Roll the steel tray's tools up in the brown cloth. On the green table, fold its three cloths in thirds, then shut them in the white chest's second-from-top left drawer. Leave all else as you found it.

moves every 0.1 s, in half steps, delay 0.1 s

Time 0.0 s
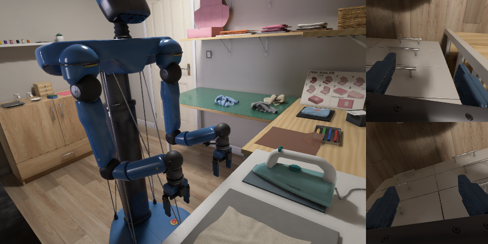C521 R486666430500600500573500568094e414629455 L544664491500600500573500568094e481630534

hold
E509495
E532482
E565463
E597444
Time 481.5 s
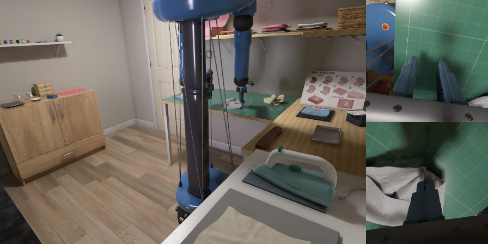C521 R618631692500600500523500403002e596570615 L552629718500600500565500576032e501572656

R498512460500466500500
R499512459498466501500
R499510459498468501500
R498510460500468500500
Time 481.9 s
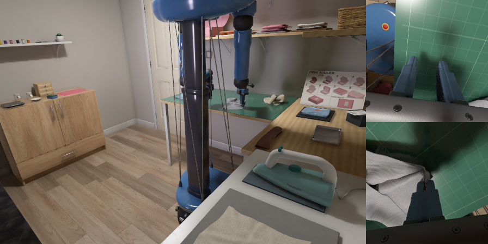C521 R618633684500600500545500410002e595571609 L552629718500600500565500576032e501572656

R498512460500466500500
R498512460500466500500
R497510463500468500500
R499506477500480500500
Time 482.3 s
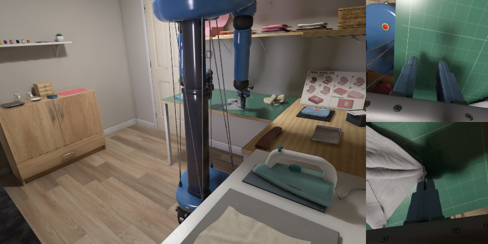C521 R617636676500600500566500425002e592572601 L552629718500600500565500576032e501572656

hold
hold
hold
hold
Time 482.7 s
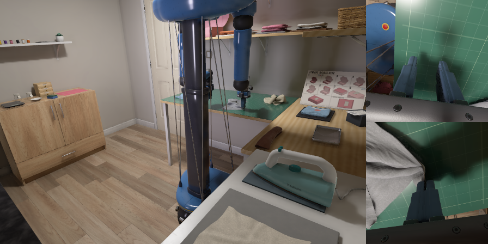C521 R617636674500600500570500429002e592572598 L552629718500600500565500576032e501572656

hold
R499500498502500499500 L536496509
R499502498505500496500 L571494519502500499500
R502504499505500496500 L586494524503500497500
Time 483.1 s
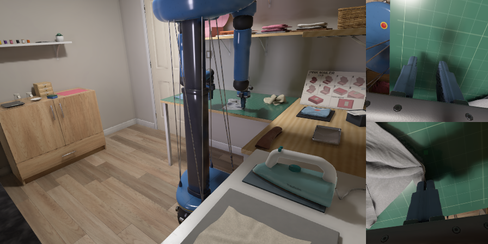C521 R617636674501600501570500429002e591572598 L557628720501600501565499576032e503572658

R503504500503500497500 L585496522503500497500
R503504500503500497500 L585494522503500497500
R502504499505500496500 L583492524503500497500
R499504498505500496500 L582492522502500496500
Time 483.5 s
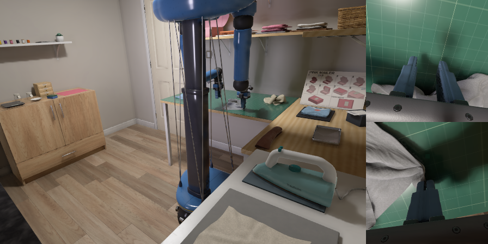C521 R618638674503600504570501429002e591572595 L578627725502600503565496576032e517572671

R499502498505500496500 L583492521502500496500
R502502499505500496500 L583492521503500497500
R502504499505500496500 L582494522505500496500
R500504500505500496500 L582494522
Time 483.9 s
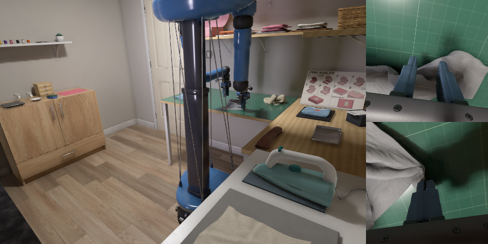C521 R618638673506600507570501429002e590572594 L595626730504600505565494576032e527569678

R500502500503500497500 L576494522503500497500
R500502500 L547494512
L515496503
hold
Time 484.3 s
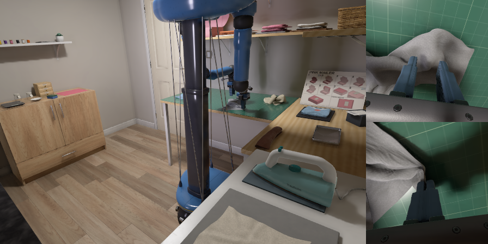C521 R618639674508599509570501429002e590572592 L608625733505600507565492576032e538564684

hold
hold
hold
hold
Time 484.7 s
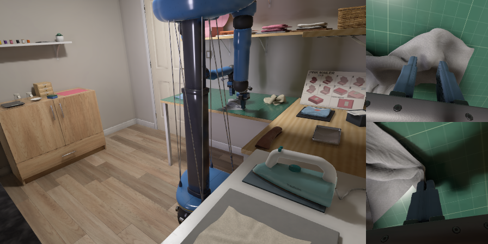C521 R618639673508599509570501429002e590572592 L607625733505600507565491576032e538565684

hold
R500498500e499506498 Le500508500
Re500514497 Le500514500
R499498498e499520496 L500498500e500520500
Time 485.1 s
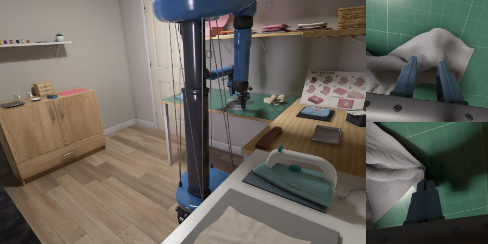C521 R618639674508599509570501429002e589574592 L608625733505600507565491576032e538566684

Re500524497 Le500524500
Re499528498 Le500528500
Re500532500 L500498500e501532502
Re500536500 Le501536502
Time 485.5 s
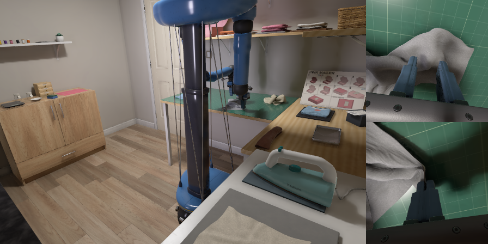C521 R618639673508599509570501429002e589580592 L608625733506600507565491576032e538572684

R500498500e500540500 Le503538503
Re501542502 Le505538503
Re501542504 Le505538503
Re501540504 Le507538505
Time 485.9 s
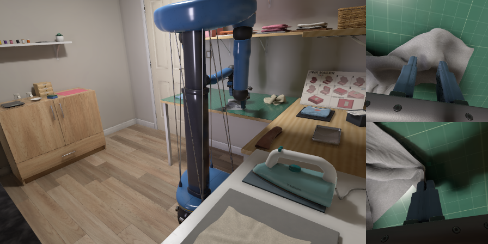C521 R618639673508599509570501429002e589587592 L608625733506600507565491576032e539579685

Re502540506 Le507536505
Re502540506 Le507536505
Re502540509 Le508536506
Re502538509 L500500500e508534506
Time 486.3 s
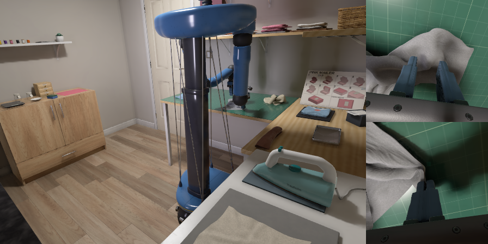C521 R618639673508599509570501429002e590596593 L608625733506600507565491576032e540587686

R500500500e502534509 Le507528505
Re502528506 Le507524505
Re502522506 L500500500e505520503
R500502500e502518506 Le503516503
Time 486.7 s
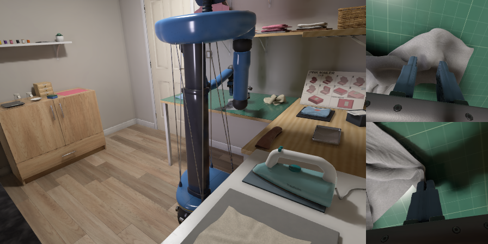C521 R618639673508599509570501429002e590603595 L608625733506600507565491576032e542593687

Re501512504 L500502500
hold
hold
hold
L531508505
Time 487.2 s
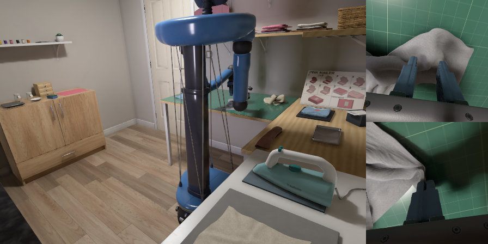C521 R618639673508599509570501429002e591606596 L608625733505600507565491576032e543595688

L562516511498500501500
L574520513497500503500
L577520513497500503500
L574518513
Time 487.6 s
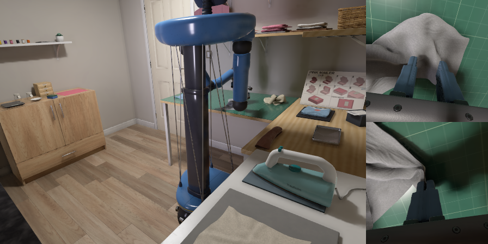C521 R618639673508599509570501429002e591606596 L620629736504600505565494576032e554588692

L574518513497500500500
L574518513497500500500
L568516513498500501500
L543510508
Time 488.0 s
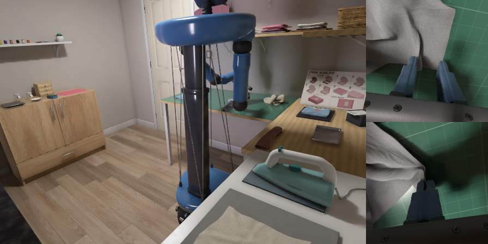C521 R618639673508599509570501429002e591606596 L635632738503600503565496576032e564578696

hold
hold
hold
hold
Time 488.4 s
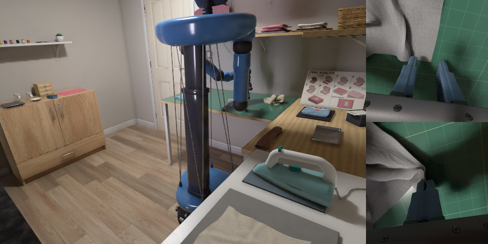C521 R618639673508599509570501429002e591606596 L640634739502600503565496576032e569573698

hold
L500526503494500505500
L500548506489500509500
L498540504492500506500
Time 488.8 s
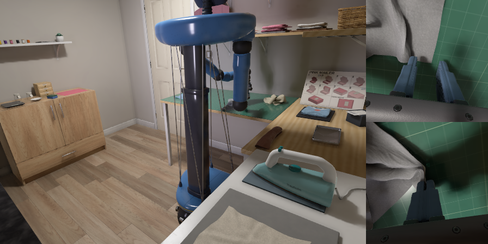C521 R618639673508599509570501429002e591606596 L640636739501600501565499576032e570571699

L498524501
L499516498
L500510497
L502506499
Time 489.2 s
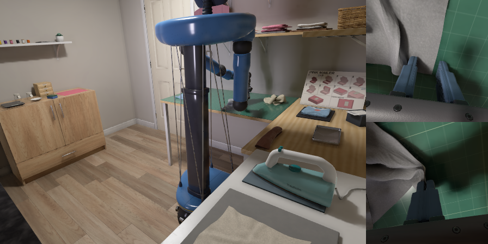C521 R618639673508599509570501429002e591606596 L640643740498600498565503576032e574563702

L500504500
hold
hold
L500502500500500500494
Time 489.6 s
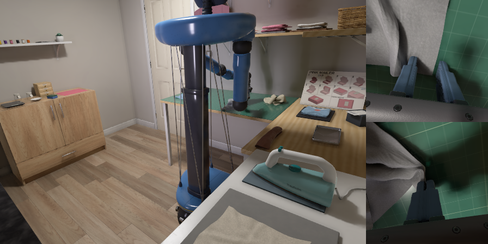C521 R618639673508599509570501429002e591606596 L640644740498600498565503576032e575563703

hold
hold
hold
hold
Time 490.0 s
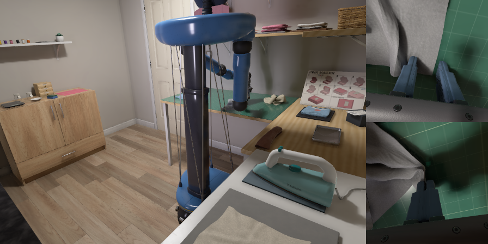C521 R618639673508599509570501429002e591606596 L640644740498600497565503576027e575563703

hold
L500502500500500500495
hold
L500502500500500500497
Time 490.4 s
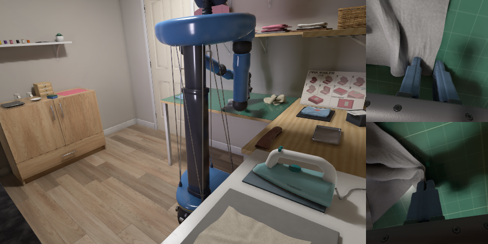C521 R618639673508599509570501429002e591606596 L640644740498600497565503576022e575563703

hold
L498502501500500500496
hold
hold
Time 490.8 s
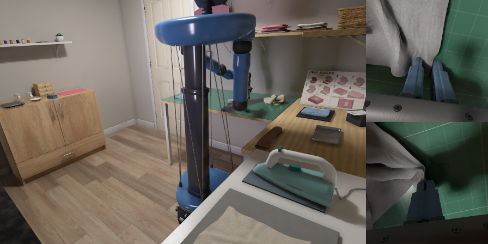C521 R618639673508599509570501429002e591606596 L640644740498600497565504576017e575562703

hold
L500502500500500500492
L500502500500500500492
L500504500500500500495
L500504500500500500495
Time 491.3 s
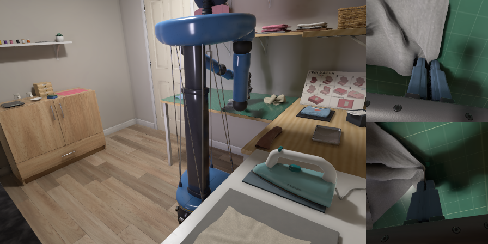C521 R618639673508599509570501429002e591606596 L640644740498600497565504576003e575562703

hold
hold
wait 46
L497480503504488499500
L493456504507476496500
